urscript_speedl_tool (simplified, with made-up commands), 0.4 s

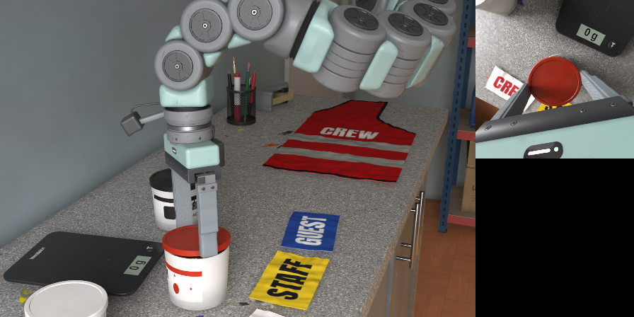R -63 436 874, 3 100 -8, -38 8 92, 100. Base. Camera 539, 0 34 94, 100 0 0

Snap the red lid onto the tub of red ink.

speedl(in_tool([0.002, -0.004, 0.018, -0.19, 0.01, 0.00]), a=5)
rq_move(47)
set_base([0.000, 0.000, 0.000])
